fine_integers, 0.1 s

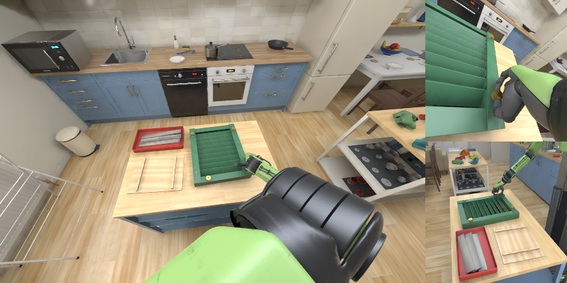R 335 -446 54, 0 0 -100, 65 -76 0, 7, tips 12 32 107, 22 64 109, 6 44 71, -10 41 64. Base. Head -35 52. Camera 111 -43 818, 51 -35 -79, -57 -82 0
33483,-44587,5446,29484,10822,9,723,1198,3219,10720,2203,6444,10899,647,4439,7126,-996,4113,6373,0,0,0,-6093,9062

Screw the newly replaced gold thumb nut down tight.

33588,-44647,5382,29497,10816,-4,0,1950,3467,10469,1860,5887,10686,649,4441,7095,-994,4113,6346,11,-1,5,-6082,9060
